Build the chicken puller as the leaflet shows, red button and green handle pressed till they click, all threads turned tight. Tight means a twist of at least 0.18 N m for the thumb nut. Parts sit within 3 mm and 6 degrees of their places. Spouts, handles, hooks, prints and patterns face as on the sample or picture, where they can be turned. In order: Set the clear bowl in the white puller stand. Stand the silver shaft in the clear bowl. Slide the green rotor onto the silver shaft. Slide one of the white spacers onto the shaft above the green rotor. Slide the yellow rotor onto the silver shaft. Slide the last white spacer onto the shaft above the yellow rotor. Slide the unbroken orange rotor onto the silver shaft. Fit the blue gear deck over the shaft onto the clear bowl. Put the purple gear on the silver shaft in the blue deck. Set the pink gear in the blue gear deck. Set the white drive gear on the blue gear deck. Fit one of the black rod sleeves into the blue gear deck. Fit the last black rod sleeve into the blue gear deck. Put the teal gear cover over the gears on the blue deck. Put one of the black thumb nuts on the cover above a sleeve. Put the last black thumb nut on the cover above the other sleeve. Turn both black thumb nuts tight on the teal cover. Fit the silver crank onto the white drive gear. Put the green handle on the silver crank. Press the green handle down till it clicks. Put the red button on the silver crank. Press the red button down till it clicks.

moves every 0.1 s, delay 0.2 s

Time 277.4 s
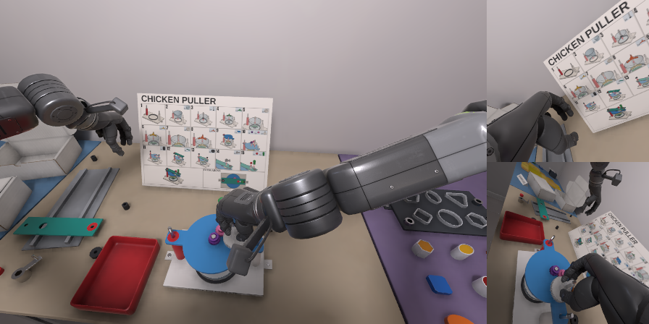C540 R497598307496600504426494567010t514534624i523559625m506560625r490543556l478542551e592523297 L416586367500600505509505401030t515476624i524431625m506431625r490460566l478461559e376535273

R501503499
R501502499
hold
hold
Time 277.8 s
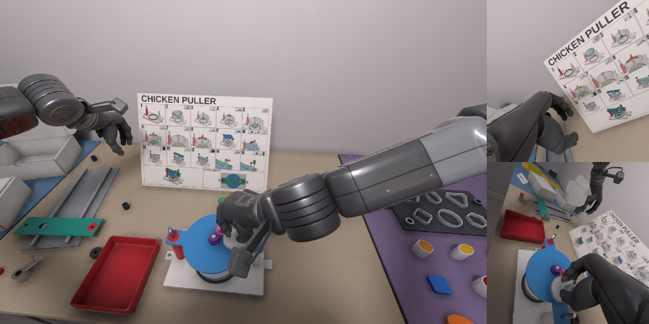C540 R497599307496600504426494567010t515534624i523559625m506560625r490543556l478542551e592525297 L416586367500600505509505401030t515476624i524431625m506431625r490460566l478461559e376535273

R501502498
R500504498
R500504499
R501502500
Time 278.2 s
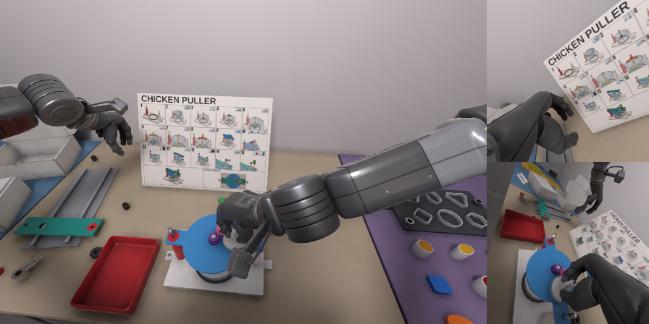C540 R497600307496600504426494567010t515534624i523559625m506560625r490543556l478542551e592525298 L416586367500600505509505401030t515476624i524431625m506431625r490460566l478461559e376535273

hold
hold
hold
Rt501505499i500498499m500497499
